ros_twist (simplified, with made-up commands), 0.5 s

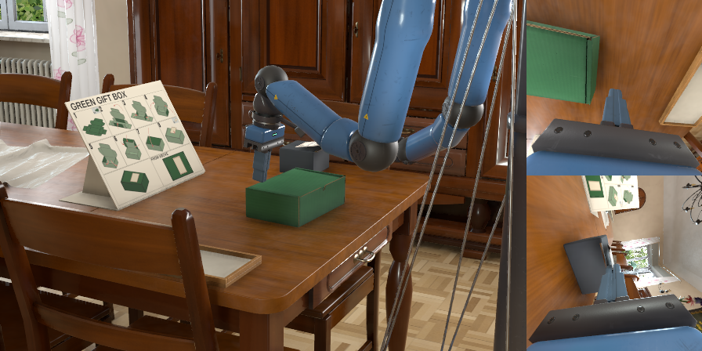R 591 -401 89, 98 20 0, 0 0 100, 0. L 486 126 129, 14 1 -99, -2 100 0, 0. Base. Camera -588 1659 636, 55 -79 -26, -82 -57 0

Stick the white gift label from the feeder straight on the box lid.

right_twist: {linear: {x: -0.081, y: 0.166, z: 0.051}, angular: {x: -0.01, y: 0.00, z: -0.05}}
right_gripper: {position: 0.000}
left_twist: {linear: {x: 0.000, y: 0.000, z: 0.000}, angular: {x: 0.00, y: 0.00, z: 0.00}}
left_gripper: {position: 0.000}
cmd_vel: {linear: {x: -0.001, y: 0.000}, angular: {z: 0.000}}
